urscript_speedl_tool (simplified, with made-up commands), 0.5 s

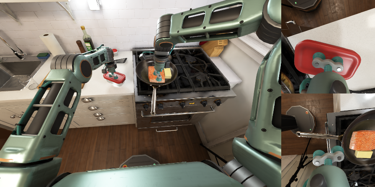R 93 394 422, 0 100 -1, -24 0 97, 40. L -209 547 583, 0 100 -1, -89 1 46, 0. Camera 1553, 0 79 61, 100 0 0

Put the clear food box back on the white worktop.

right: speedl(in_tool([0.000, 0.000, 0.000, 0.00, 0.00, 0.00]), a=5)
right: rq_move(0)
left: speedl(in_tool([-0.009, 0.037, 0.016, 0.00, 0.00, -0.66]), a=5)
left: rq_move(255)
